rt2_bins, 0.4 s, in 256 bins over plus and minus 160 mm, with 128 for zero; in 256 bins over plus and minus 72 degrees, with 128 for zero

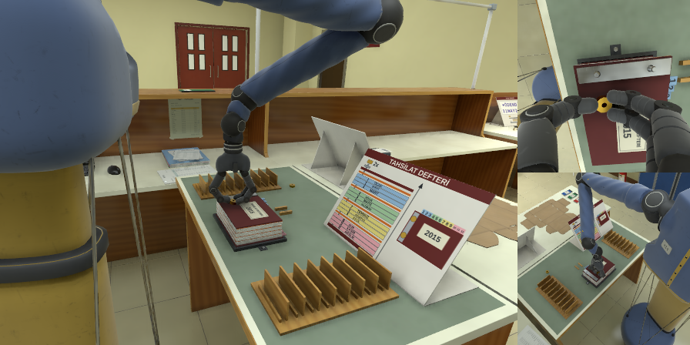R 326 -426 881, 0 0 -100, 11 -99 0, 13, tips 0 -20 158, 15 14 160, -15 16 160. Base. Camera -664 -379 1333, 94 -12 -33, -12 -99 3

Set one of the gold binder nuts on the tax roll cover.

0 128 128 128 128 128 128 222 128 121 129 128 136 132 128 138 133 128 128 128
